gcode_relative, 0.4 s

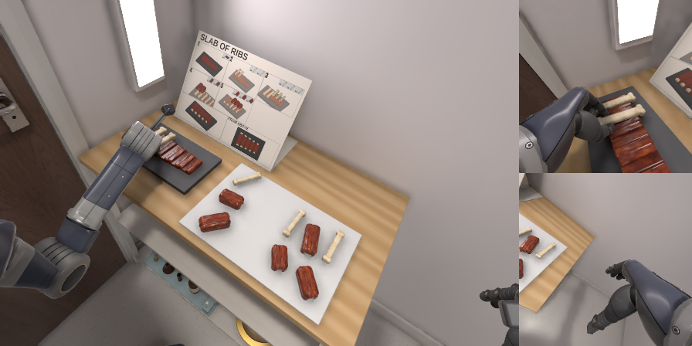R 445 -390 262, 0 0 -100, 100 0 0, 96, tips 15 -12 123, 21 106 124, 4 106 125, -13 107 122, -28 104 102. L 525 426 49, 45 5 -89, 0 -100 -6, 5, tips 15 -33 125, 15 -62 126, 7 -45 63, -10 -43 56, -22 -42 51. Base. Camera 155 -128 669, 59 29 -75, 56 -82 12

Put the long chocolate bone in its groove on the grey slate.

T2 G91 G1 X0.2 Y-0.2 Z-0.5 A0.0 B0.0 C0.0 S2.5
T2 M100 (thumb) -0.8 7.6 2.1
T2 M100 (index) -1.2 -7.8 1.9
